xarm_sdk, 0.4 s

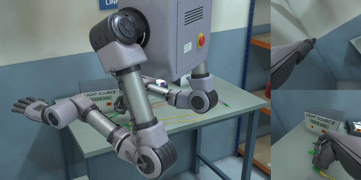R 385 -203 57, 16 47 -87, 88 -46 -9, 0, tips 15 37 108, 22 56 109, 5 45 64, -12 42 56, -28 40 52. L 385 249 226, 51 -15 -84, -85 5 -53, 29, tips 55 -104 74, 30 -143 97, 5 -153 102, -20 -145 97, -44 -122 85. Base. Camera -495 878 789, 53 -74 -40, -82 -57 -3
right.set_servo_cartesian([385.1, -203.5, 56.8, -173.8, -29.5, 59.2])
right.set_gripper_position(0)
right.move_thumb(15.0, 37.1, 107.6)
right.move_index(21.7, 55.9, 109.2)
right.move_middle(5.0, 44.5, 63.8)
right.move_ring(-11.7, 42.5, 56.4)
right.move_little(-27.6, 39.6, 51.7)
left.set_servo_cartesian([384.6, 248.7, 225.8, -148.1, -6.0, -96.9])
left.set_gripper_position(260)
left.move_thumb(55.0, -103.8, 74.4)
left.move_index(30.3, -142.9, 96.7)
left.move_middle(5.0, -153.5, 101.8)
left.move_ring(-20.1, -144.8, 97.4)
left.move_little(-44.2, -121.8, 85.2)
base.move(0.0, 0.0, 0.0)

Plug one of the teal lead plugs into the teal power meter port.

right.set_servo_cartesian([382.6, -201.7, 57.8, -173.7, -29.6, 59.2])
right.move_thumb(16.0, 41.1, 106.6)
right.move_index(21.7, 52.0, 107.0)
right.move_middle(5.0, 44.5, 62.8)
right.move_ring(-11.6, 42.5, 56.3)
right.move_little(-27.6, 40.6, 50.7)
left.set_servo_cartesian([385.0, 248.4, 225.8, -148.1, -6.0, -96.8])
left.set_gripper_position(257)
left.move_thumb(55.1, -103.8, 74.4)
left.move_index(30.6, -143.0, 97.5)
left.move_middle(5.0, -153.0, 102.1)
left.move_ring(-19.7, -145.0, 97.3)
left.move_little(-44.4, -121.7, 85.3)
base.move(0.1, -0.4, 0.0)
